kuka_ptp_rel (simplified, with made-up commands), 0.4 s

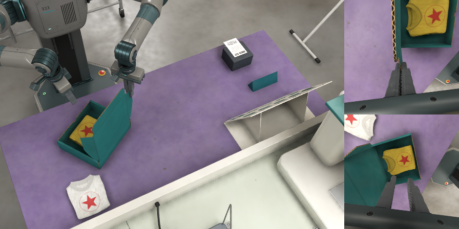R joints 118 25 -99 71 -59 94 128, 676 -121 318, -1 19 -98, -98 -18 -2, 29. L joints 118 20 -111 74 -63 87 1, 694 119 231, 1 0 -100, -74 -67 -1, 2. Torso joints 597. Base. Camera 1698 -226 1669, -48 27 -84, 45 89 2

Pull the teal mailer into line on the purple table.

R: PTP_REL {A1 -3.57, A2 4.56, A3 -1.82, A4 8.26, A5 -6.13, A6 -2.27, A7 -9.15}
L: GRIP(0.4)
